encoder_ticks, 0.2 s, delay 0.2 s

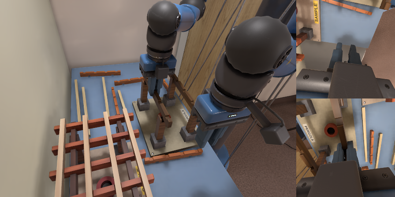R joints -48 6 99 0 -105 -42, 343 71 945, 0 0 -100, 100 0 0, 10. L joints 21 -17 129 0 -112 -112, 300 299 982, 0 0 -100, -100 2 0, 18. Torso joints 816. Base. Camera 515 464 1299, -27 -69 -68, -95 30 8
1507,2112,3176,2047,856,1568,10,2285,1851,3515,2048,776,776,18,816,0,0,2048

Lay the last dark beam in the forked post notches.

1507,2111,3160,2047,873,1568,0,2286,1851,3515,2048,776,776,18,816,0,0,2048
